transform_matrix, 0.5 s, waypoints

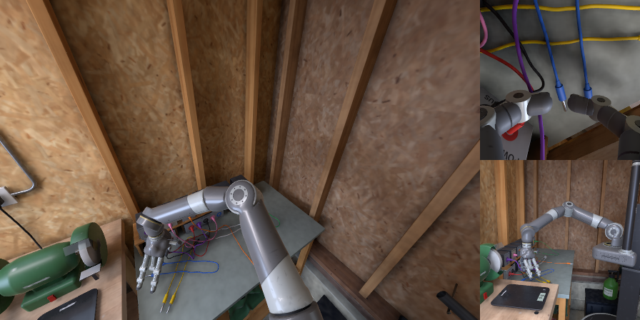R 499 463 58, 1 7 -100, -97 25 1, 17, tips 0 -21 158, 30 125 157, 0 19 160, -30 124 157. Base. Camera 30 147 848, 86 -9 -49, -11 -99 0
matrix: -0.255 -0.967 0.006 0.499 -0.964 0.255 0.074 0.463 -0.073 0.013 -0.997 0.058; gripper: 0.017; thumb: 0.000 -0.021 0.158; index: 0.030 0.125 0.157; middle: 0.000 0.019 0.160; ring: -0.030 0.124 0.157
base: 0.000 0.000 0.000

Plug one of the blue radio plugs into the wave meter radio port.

matrix: -0.260 -0.964 -0.064 0.497 -0.963 0.253 0.092 0.465 -0.073 0.085 -0.994 0.024; gripper: 0.016; index: 0.030 0.124 0.158; ring: -0.030 0.125 0.157
base: -0.001 0.000 0.000
